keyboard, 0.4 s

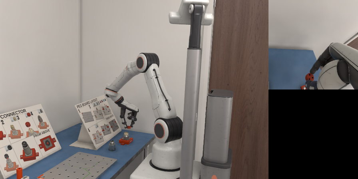R -19 517 1747, 3 100 3, 89 -4 45, 11, tips 21 43 176, 22 86 178, 10 64 89, -14 60 80, -31 58 73. Base. Camera 614, 0 15 99, 100 -3 0

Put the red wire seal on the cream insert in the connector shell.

> a15 r39 s62 q19 x11 ring 0 1 -1 little -1 1 -1
